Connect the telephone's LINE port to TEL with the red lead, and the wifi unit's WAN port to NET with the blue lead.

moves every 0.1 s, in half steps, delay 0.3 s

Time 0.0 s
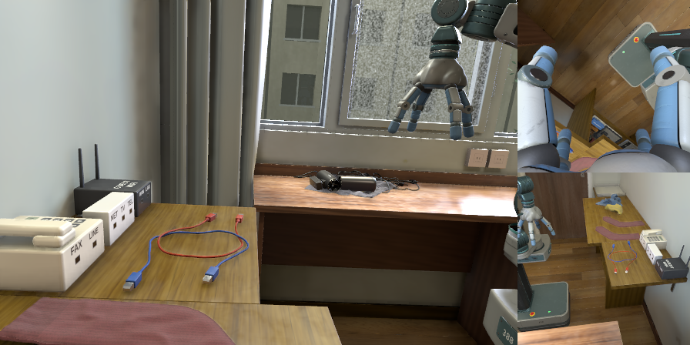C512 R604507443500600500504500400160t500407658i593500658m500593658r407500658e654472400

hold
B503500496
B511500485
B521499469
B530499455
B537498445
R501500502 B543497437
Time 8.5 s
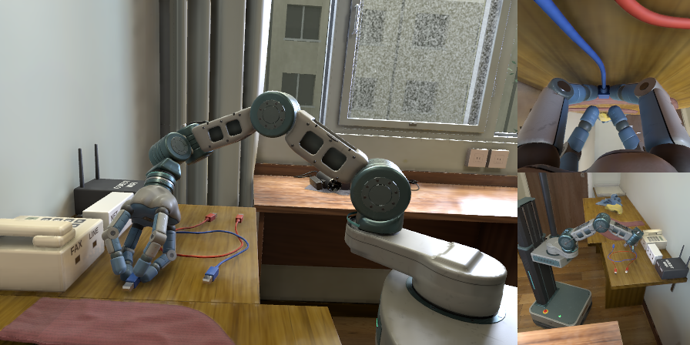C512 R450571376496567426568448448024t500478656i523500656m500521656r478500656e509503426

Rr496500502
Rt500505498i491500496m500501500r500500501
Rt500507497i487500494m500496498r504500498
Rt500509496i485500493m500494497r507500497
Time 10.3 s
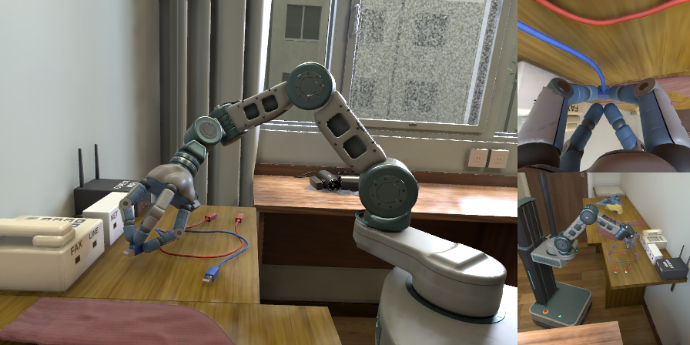C512 R448561388464567435539447425016t500478656i521500656m500513652r486500653e528488428

R498494544500548500500t500512495i480499490m500491495r509500495
R498496544500550500500t500512494i479499489m500491494r510500494
R498496544500550500500
R497496542502548499500i480499489
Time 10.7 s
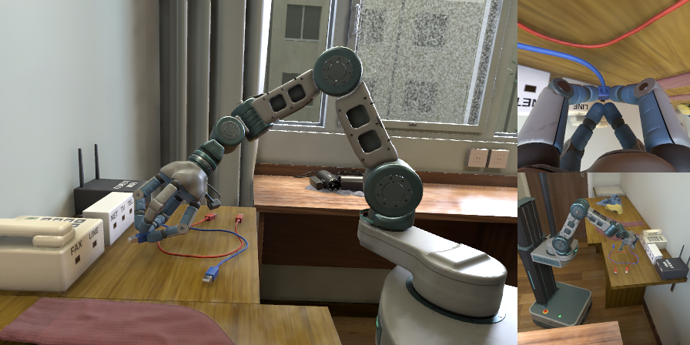C512 R447561398444567451509447416012t500479656i521500656m500510651r489500651e541480426

R495496543502548499500e531486477
R493498542500550500500
R484504540500548500500
R465518525502532499500
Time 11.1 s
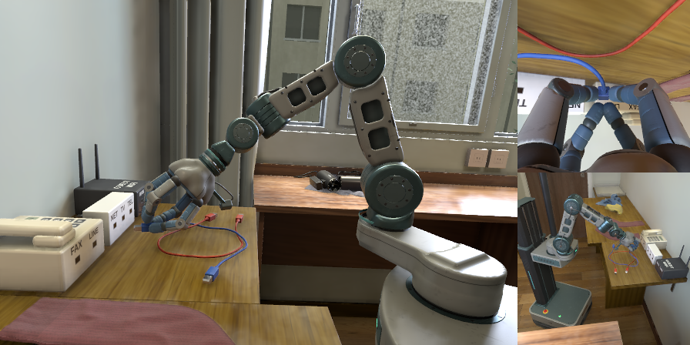C512 R447560409430567475479447418011t500479656i521500655m500509651r490500651e549476422

R450528512502518499500
R453522504
R466508500
R484500499
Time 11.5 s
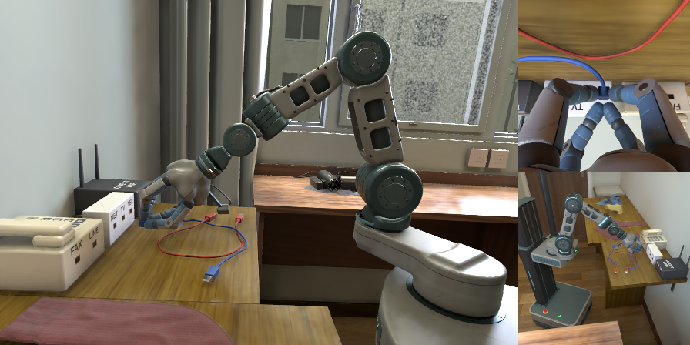C512 R441562416426567495457447427011t500479656i521500655m500509651r490500651e549475417

R496500500t500507497i487499494m500498499r502500499
Rt500503499i493499497m500504502r496500502
Ri493499497
Ri493499497
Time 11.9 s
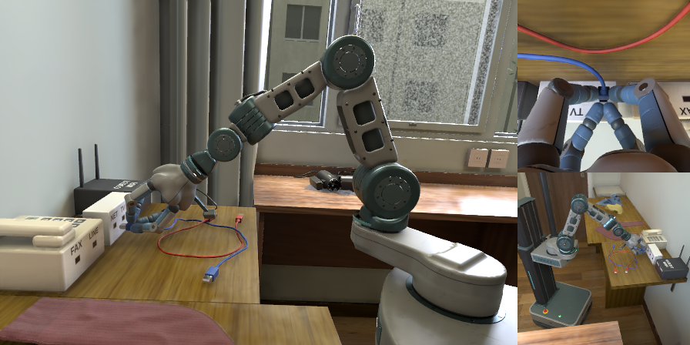C512 R435564416426567497455447428011t500479656i521500655m500509651r490500651e541477416

Ri493499496
Rt500506497i490499495m500498499r502500499
R497498499503502501500t500510495i485499492m500493496r507500496
R496496500504502500500i484499492r508500496
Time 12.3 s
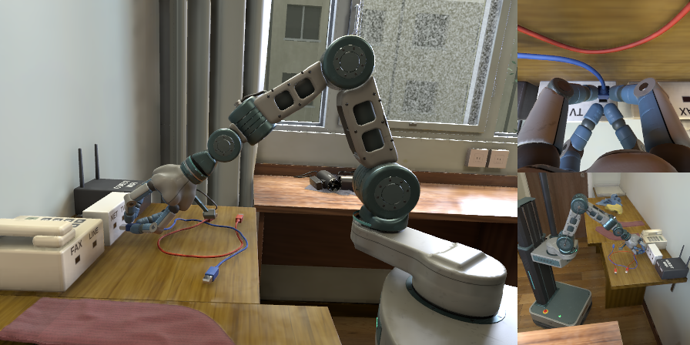C512 R435564416426567497455447428016t500478656i521500656m500513652r486500653e541477416

R493496499504502500500t500510495i483499492m500493496r507500496
R491498500t500510496i483499492m500494497
R491500500i483499492
R491500500i483499492
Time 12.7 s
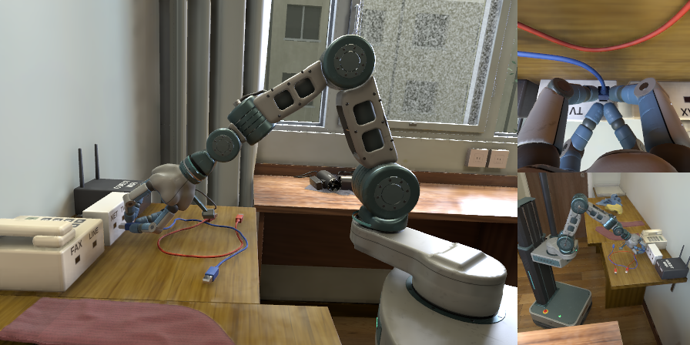C512 R435564416426567499455449427012t500479655i521500655m500510651r489500651e541477415

R491498500i484499492
R491498500i484499492
R491500500499500503500i484499492
R490500498500500504500i483499492
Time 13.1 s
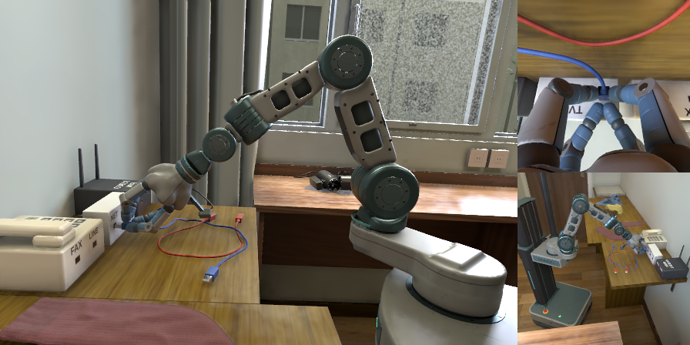C512 R433563416426567500454449427012t500479656i521500656m500510651r489500651e540477415

R488500499500500504500i483499492
R487500497500500504500t500513494i479499489m500491495r510500495
R486500498501500506500t500516492i475499486m500487492r513500492
R487498500501500506500t500519490i472499483m500484489r517500489
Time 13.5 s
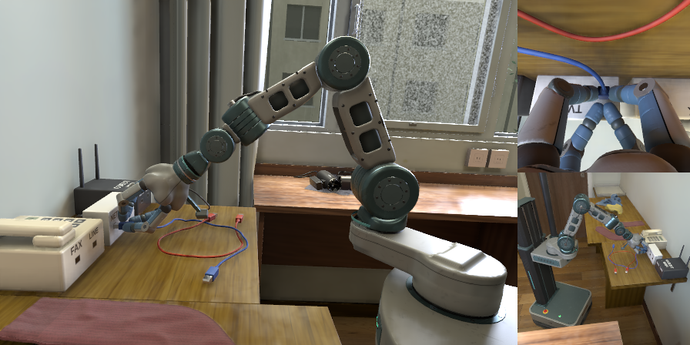C512 R431563416425566500455448427012t500479656i521500656m500510651r489500651e538478415

R482496500t500521489i468499480m500481487r520500486
R479498499t500523487i465499476m500478483r523500483
R477496499t500524486i464499475m500476482r524500482
R475496499i464499475
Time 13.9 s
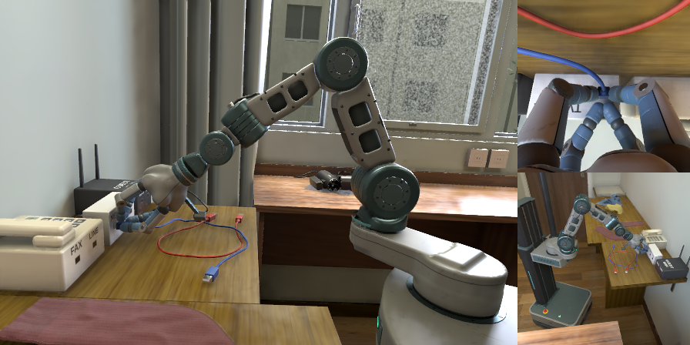C512 R430563416423564500456447427010t500480655i520500655m500509650r491500651e537478414

R477496499i464499475m500477482
R473494500
hold
hold
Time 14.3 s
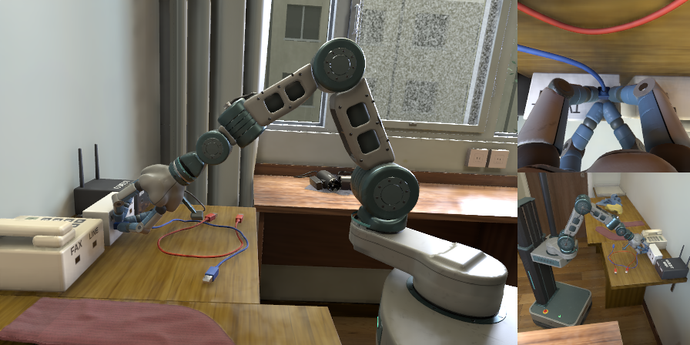C512 R428564416424565500456448427009t500480655i520500655m500508650r491500651e536479414

R480494501t500518490i471500483m500482488r518500487
R487494500t500506497i490500495m500494496r507500496
R496494500t500499500i501500500m500501500r499500500
R503494501t500497500i503500500m500503500r497500500
R512496501t500496500i504500500m500504500r496500500
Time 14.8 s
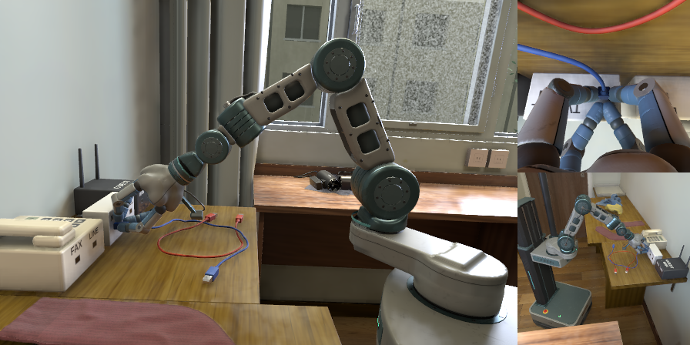C512 R428564416424565500455448427009t500480655i520500655m500508650r491500651e536479414

R521496501t500501499i499500499m500499499r500500499
R536486499500498496500t500501499i499500499m500500499r500500499
R546470501499502494500t500501500i499500500m500503501r497500501
R550456510498516492500t500498501i501500501m500509503r492500503
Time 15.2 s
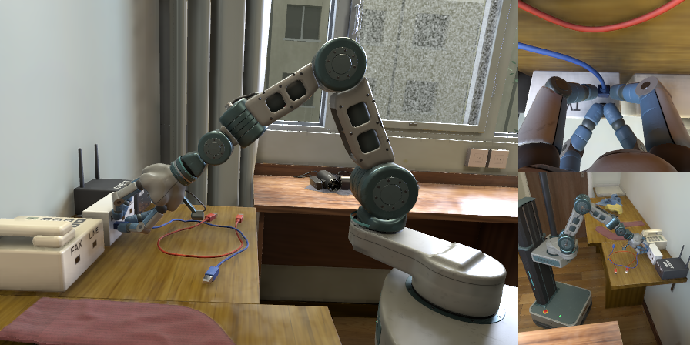C512 R429563416423563500457447427017t500475656i524500656m500512651r487500652e537478414

R548452518500530491500t500497502i503500502m500511505r489500505
R539468523501540493500t500497502m500511505r490500505
R530488527499548494500i503500501m500508504r493500503
R525500530498552496500r495500502
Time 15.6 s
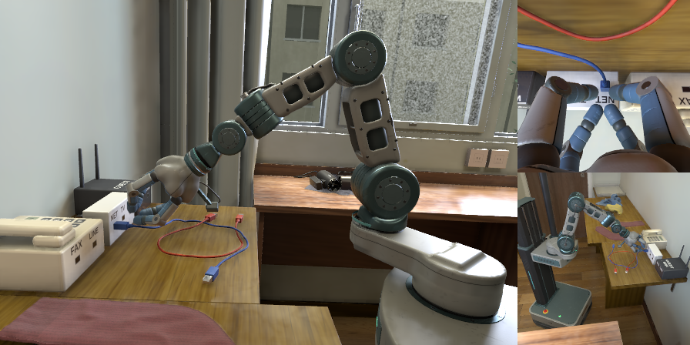C512 R438557417425566503452448429020t500476655i524500655m500515652r484500652e547474414

R525502530499554498500t500499500m500503501
R525504530499554498500
R525504530499554498500
R523504531499552498500
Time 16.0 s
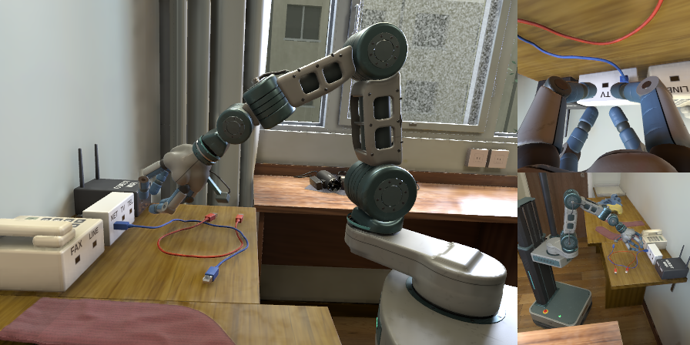C512 R445553423432569525430450449034t500473657i527500657m500526657r474500657e552472408

R523504531499552498500
R524504533499554498500
R523504531499554498500
R523504531499552498500
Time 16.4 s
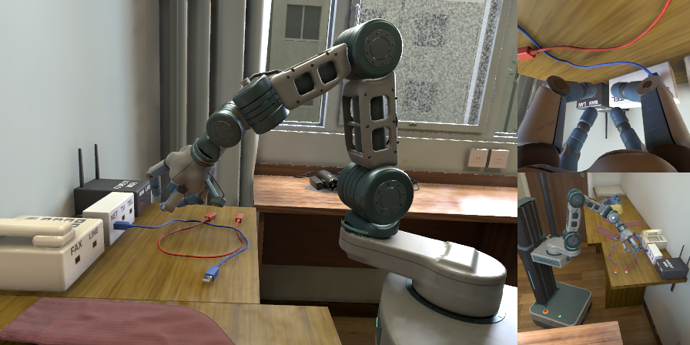C512 R451554431447570547416450480036t500472657i528500657m500527657r473500657e545473402

R523504531499552498500
R523504531500552500500
R523504531500552500500
R524504533498552501500
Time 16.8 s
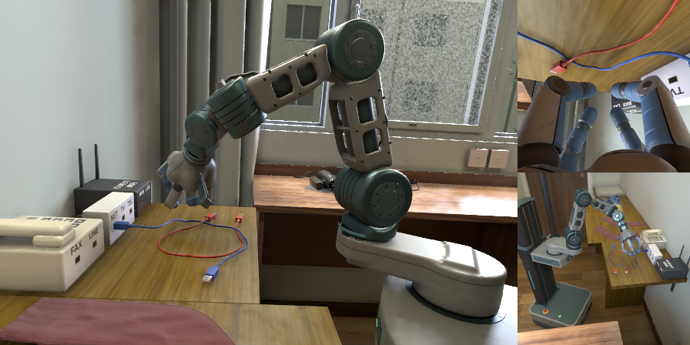C512 R457555438469572563414451514036t500472657i528500657m500527657r473500657e535475396

R523504535498550501500
R523504535500550500500
R522508534499550498500
R521516532498544501500
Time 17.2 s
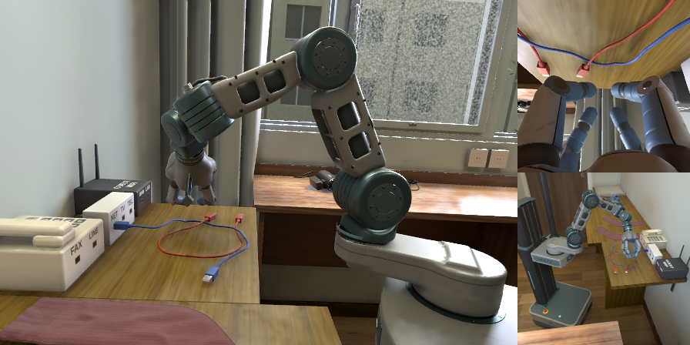C512 R463555445495573569426451546036t500472657i528500657m500527657r473500657e523480393

R518522531498536501500
R515524524500524500500
R507524514502512499500
R505514504
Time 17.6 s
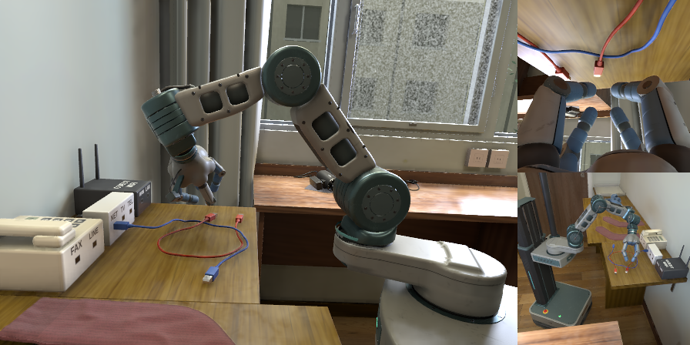C512 R468557452519574565447452570036t500472657i528500657m500527657r473500657e511487394

R504504503500502500500
R500500500
hold
hold
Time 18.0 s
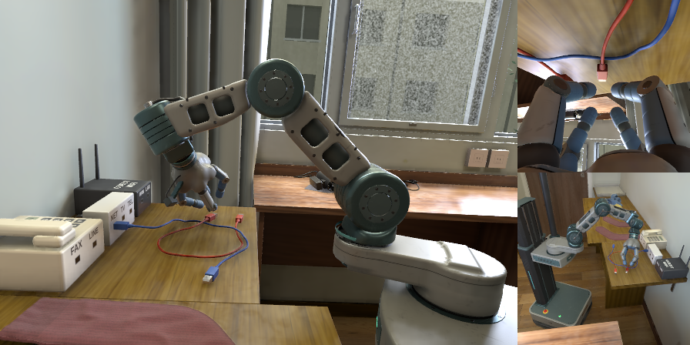C512 R470562455527573562455452576036t500472657i528500657m500527657r473500657e506492396

hold
R502512504498500501500
R503526505496500502500
R504532507496502502500
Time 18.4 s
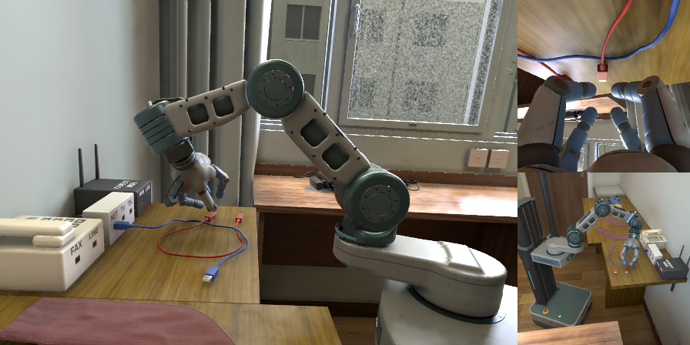C512 R470562455527574562456452576036t500472657i528500657m500527657r473500657e506492396

R502532504496502502500
R501526502
R501518502
R500512500
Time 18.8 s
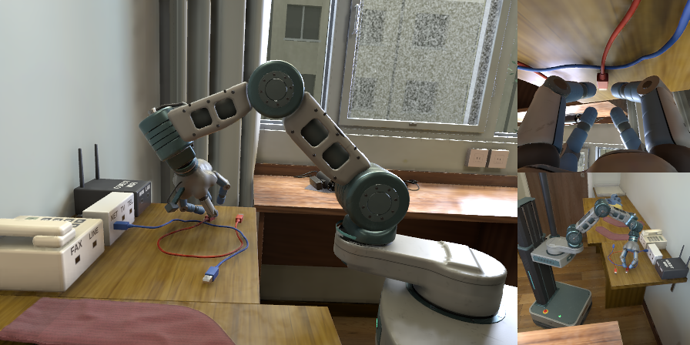C512 R471567456527575560457453577036t500472657i528500657m500527657r473500657e507492398

R500510500t500505500i495500500m500495500r506500500
Rt500510501i490500501m500489500r511500500
R498508501t500509501i491500501m500489500
Rt500501498i495500497m500494496r506500496
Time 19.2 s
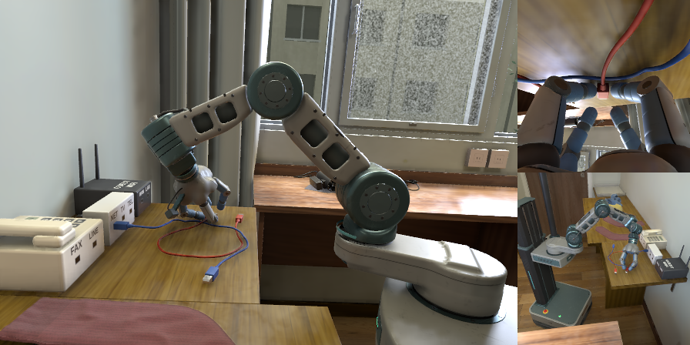C512 R471571456527575560458453578034t500474657i526500656m500527657r473500657e506493399

Rt500507493i486500490m500489491r512500491
Rt500512491i479500486m500484488r517500488
Rt500512493i480500488r514500491
Rt500511495i481500490m500492495r508500495
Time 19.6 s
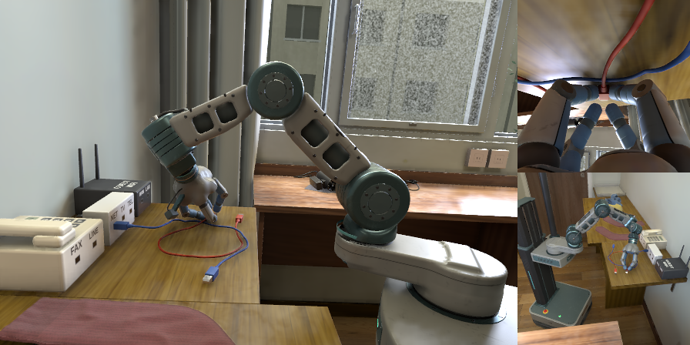C512 R471571456527575560458453578019t500478657i522500657m500517655r483500656e506493399

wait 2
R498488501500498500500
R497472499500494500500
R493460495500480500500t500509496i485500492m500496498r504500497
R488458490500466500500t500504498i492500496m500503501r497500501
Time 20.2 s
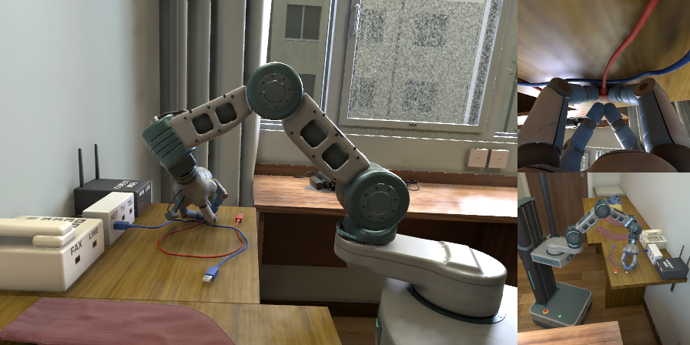C512 R471571456527576560457453578012t500479655i521500655m500510650r490500650e506493399

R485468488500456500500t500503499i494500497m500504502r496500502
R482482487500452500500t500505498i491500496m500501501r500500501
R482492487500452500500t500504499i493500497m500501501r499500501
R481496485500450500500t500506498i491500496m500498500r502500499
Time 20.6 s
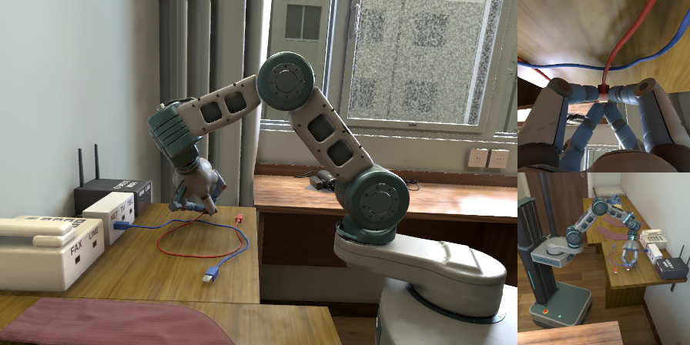C512 R469564455518576563447454571014t500478655i521500655m500511651r489500651e512487398

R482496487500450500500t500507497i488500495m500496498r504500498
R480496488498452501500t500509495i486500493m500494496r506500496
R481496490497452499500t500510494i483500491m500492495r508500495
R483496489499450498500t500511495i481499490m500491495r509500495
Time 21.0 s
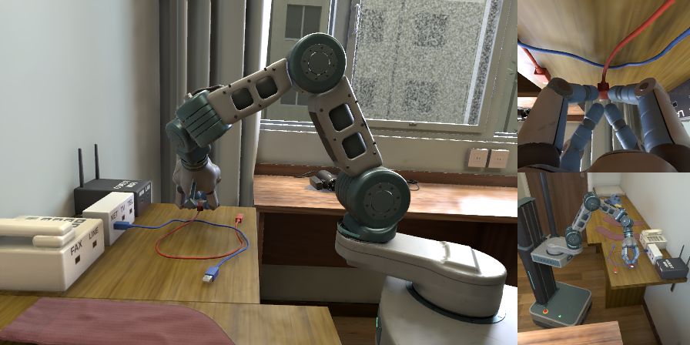C512 R464562453495575566425453547016t500478656i521500655m500513652r488500652e524480398

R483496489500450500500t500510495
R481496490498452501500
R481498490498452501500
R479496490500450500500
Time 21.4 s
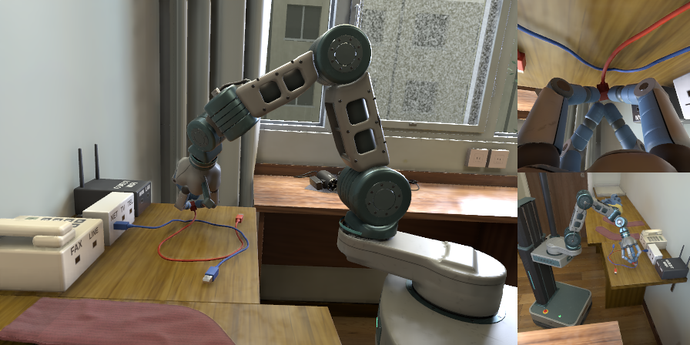C512 R460561450472576559413454517011t500480654i521500655m500510650r490500650e535476402

R479496490500450500500
R481496490500450500500
R481496490498450501500
R479496490498450501500
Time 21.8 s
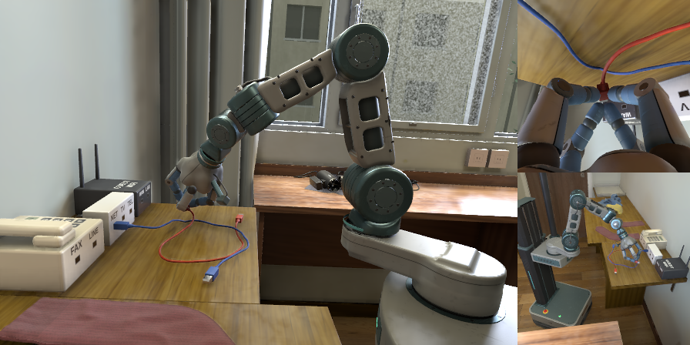C512 R455560447453576546412454485011t500480654i521500655m500510651r491500651e544474408

R478498493500450500500
R478498491500450500500
R473500491497450499500
R467506492497454499500
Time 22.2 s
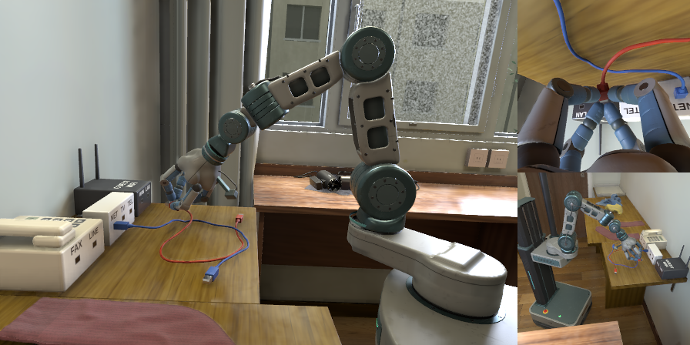C512 R450560444440576526423454455011t500480654i521500655m500510651r491500651e550473415

R455518496500468500500
R446526496500482500500t500507497i484500492m500496497r504500497
R452522498t500506498i487500493m500498499r502500499
R466510500t500507497i484500492m500496498r504500498
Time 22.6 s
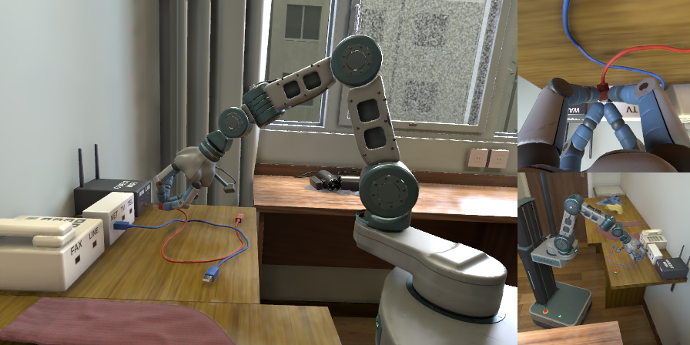C512 R444560441435576503444454431011t500480654i521500655m500510651r491500651e547476423

R485502501t500506497i486500493m500497498r503500498
Rt500501500i494500497m500504502r496500502
R500500500
hold
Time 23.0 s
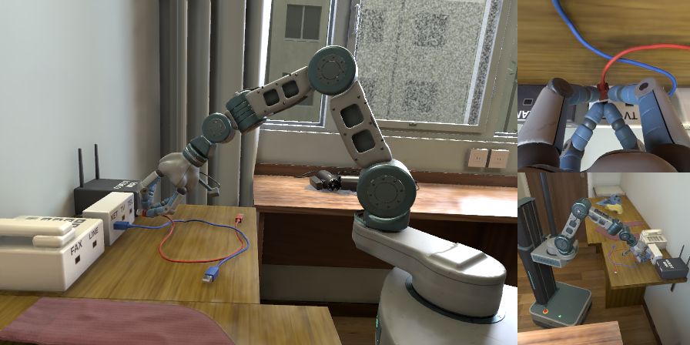C512 R435564441435576497450455427012t500480655i521500655m500511651r490500651e538480426

hold
Rt500504499i492500497m500499500r501500500
hold
R500498500495500498500
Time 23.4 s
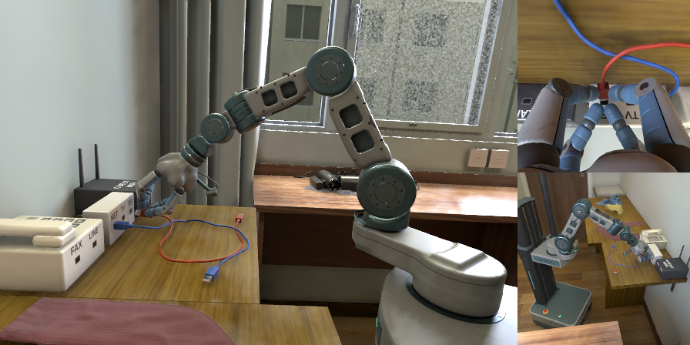C512 R434564441435576498449455427017t500478656i522500655m500514653r487500653e537481426

R501496502490500494500
R500494504486502491500
R499494503484502490500
R500496500486500494500
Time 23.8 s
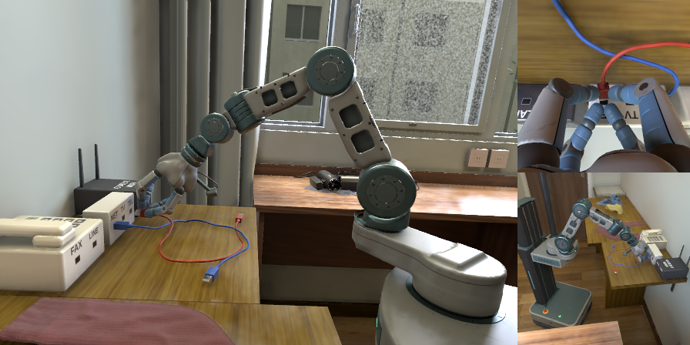C512 R434564440435576497449454427016t500479656i522500656m500514653r487500653e537481426

R501496502491500496500
hold
R500500500497500499500
hold
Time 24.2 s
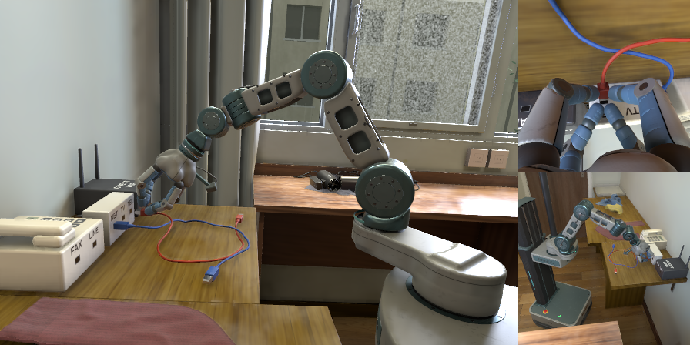C512 R434563441440579489446450433016t500479656i522500656m500514653r487500653e535482429

hold
hold
hold
R497498499501502497500t500508496i486500493m500494497r505500497
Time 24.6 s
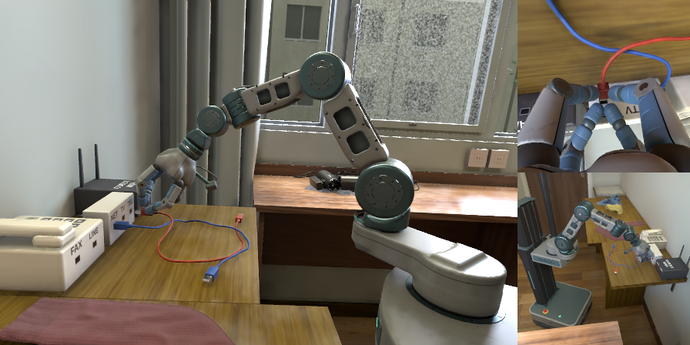C512 R434563441441580487445449434016t500479656i522500656m500514653r487500653e535483430

R493498499502502495500t500510496i483500492m500492496r508500496
R490498498500502496500t500510496i483500492m500492496r508500496
R489500501500502496500
R491500500t500509496
R490500498
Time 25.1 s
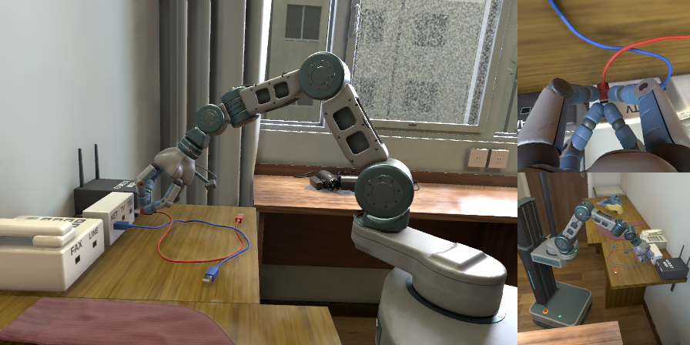C512 R434562441442581488443450434012t500480655i521500656m500511652r489500651e534483429

R490500498
R489500501
R492498502501502506500
R496498500501502515500
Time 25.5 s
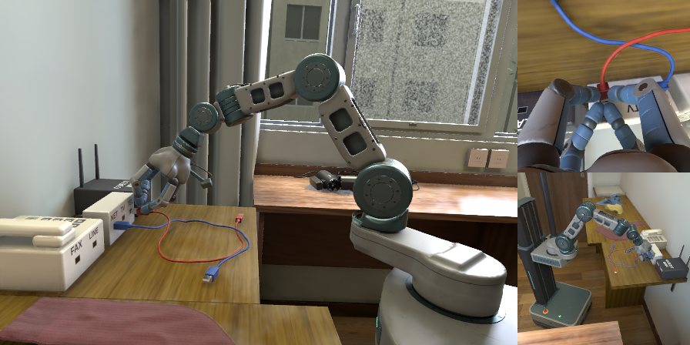C512 R431563441444582489442451435011t500481655i521500656m500511651r490500651e532484429

R493498499500502522500t500511494i479500488m500490494r510500494
R491500500499504525500t500514492i475500485m500486491r514500491
R488498499499504525500t500517490i471500482m500483488r517500488
R485498501499504525500t500519489i468500479m500480485r520500485
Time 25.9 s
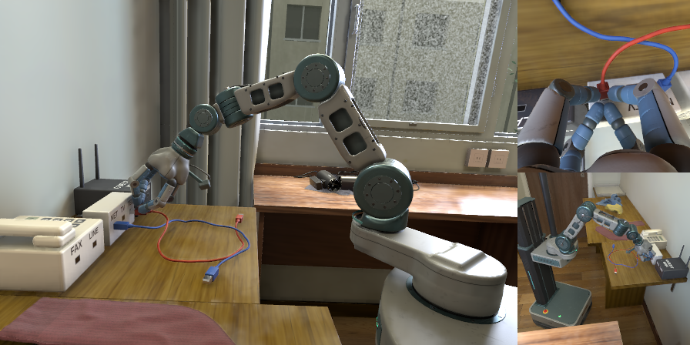C512 R430562441440579489444449435011t500481655i521500656m500511651r490500651e532484429

R482498500500502527500t500521488i465500476m500477483r523500483
R480498501501502529500t500522487i464500475m500476482r524500482
R476498501503504523500
R470498500
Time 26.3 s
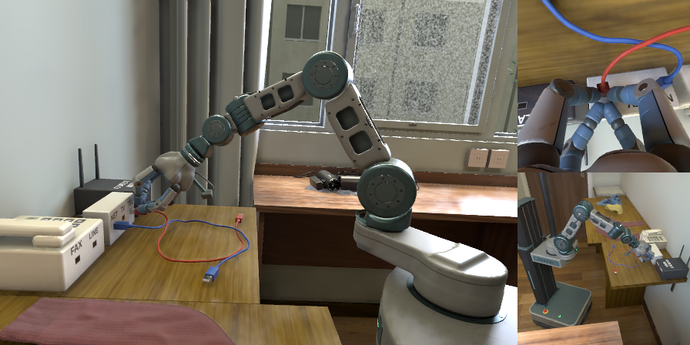C512 R431562441428569490450440437009t500482654i520500655m500509651r492500651e536482429

R466498500502500508500
R462498500
R496506500500500500500
hold
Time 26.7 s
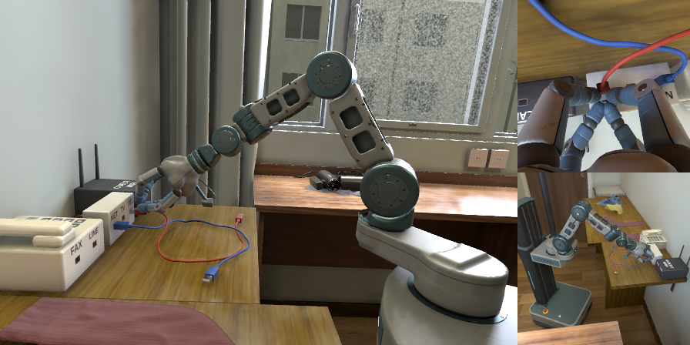C512 R431562441421560492457435438008t500482654i518500654m500509650r492500650e538482430

hold
hold
R493500499
R493500499501500502500
